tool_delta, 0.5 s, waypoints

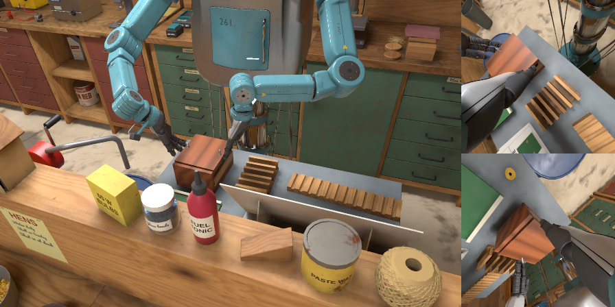R -164 674 868, 93 34 -15, -20 80 57, 29, tips 55 104 74, 27 143 98, 4 153 103. L 29 700 839, 52 82 -23, 76 -57 -32, 30, tips 55 -104 74, 27 -143 97, 5 -154 102. Base. Camera 835, -4 64 77, 100 6 0

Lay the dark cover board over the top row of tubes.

R508510511504500500485t500500500i500496504m500493507 L501486510503499501504i500500500m500490483 B500500500
